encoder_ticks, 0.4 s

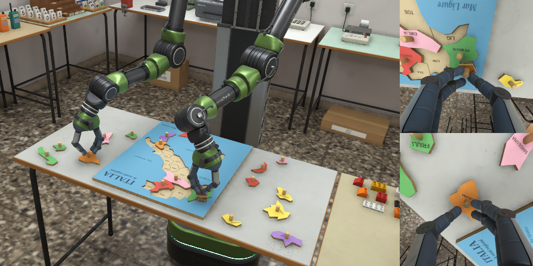R joints 18 7 82 -13 -51 -158, 542 -390 42, 0 1 -100, -82 57 1, 16, tips 0 -17 146, 12 17 147, -12 16 146. L joints -23 31 49 -36 -90 -71, 616 62 60, 4 -6 -100, 13 99 -5, 3, tips 0 10 146, 12 -12 147, -12 -7 146. Torso joints 698. Base. Camera 1589 337 828, -83 -25 -49, -33 94 6
2250,2123,2984,1895,1468,247,16,0,-17,146,12,17,147,-12,16,146,1790,2406,2608,1637,1028,1245,3,0,10,146,12,-12,147,-12,-7,146,698,0,0,2048

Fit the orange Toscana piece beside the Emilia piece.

2250,2126,2954,1888,1495,256,16,0,-17,146,12,17,147,-12,15,147,1790,2431,2519,1634,1080,1284,0,0,8,145,12,-8,146,-12,-8,146,698,0,0,2048
